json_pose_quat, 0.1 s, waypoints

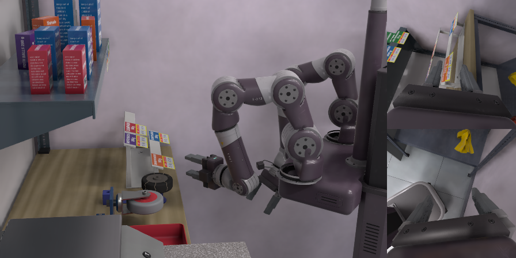R 309 -67 654, 31 41 -86, 91 -39 14, 94. L 411 234 884, 98 -17 -5, -6 -4 -100, 44. Base. Camera -482 1559 1542, 53 -79 -32, -83 -56 1
{"right": {"position": [0.309, -0.067, 0.654], "rotation": [0.083, -0.794, -0.547, -0.251], "gripper": 0.094}, "left": {"position": [0.411, 0.234, 0.884], "rotation": [0.430, -0.479, 0.543, -0.539], "gripper": 0.044}, "base": [0.000, 0.000, 0.000]}

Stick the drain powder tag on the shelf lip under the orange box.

{"right": {"position": [0.309, -0.066, 0.653], "rotation": [0.084, -0.793, -0.547, -0.255]}, "left": {"position": [0.415, 0.237, 0.885], "rotation": [0.430, -0.479, 0.542, -0.541]}}
